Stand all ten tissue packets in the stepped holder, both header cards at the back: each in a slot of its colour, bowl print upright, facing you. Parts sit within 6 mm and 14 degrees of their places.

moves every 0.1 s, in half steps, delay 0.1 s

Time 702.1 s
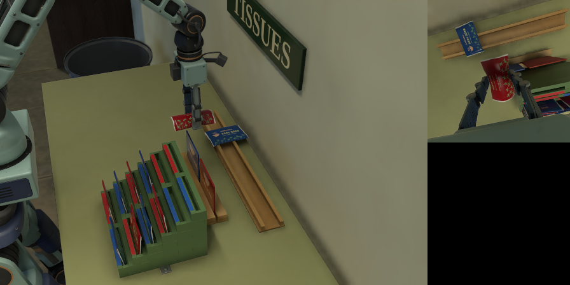C538 R479694524501600500533500406057e418568486

R452498427498502502500
R463502445
R477508464498502502500
R490512482
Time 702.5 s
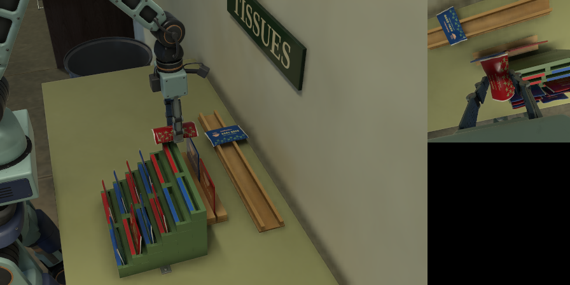C538 R470694510501600500532500405057e411564481

R498508494
hold
R500500500
hold
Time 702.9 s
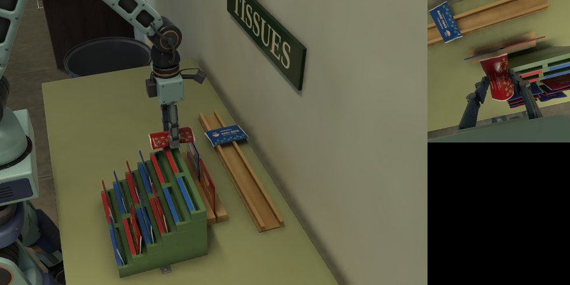C538 R469695509500600500531500405057e411564481

hold
R500506500
R500512500
R500514500502500502500
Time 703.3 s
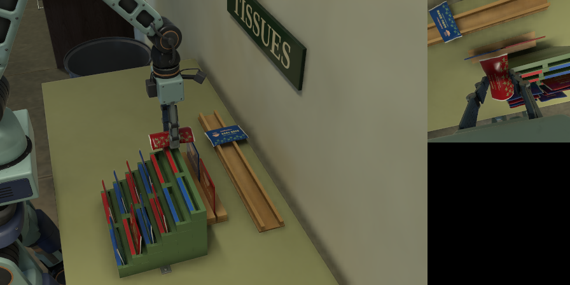C538 R469696509500600500531499405057e412564481

R500510500502500502533
hold
hold
hold
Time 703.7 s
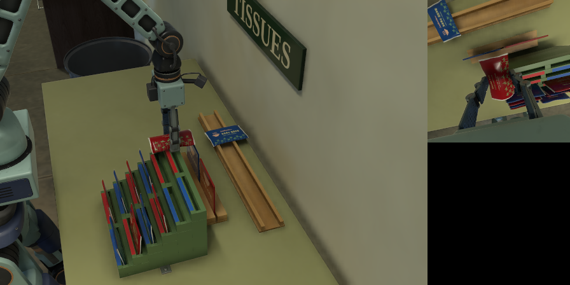C538 R469698508499600500531501405069e413565481

hold
hold
hold
R500500502494500498500
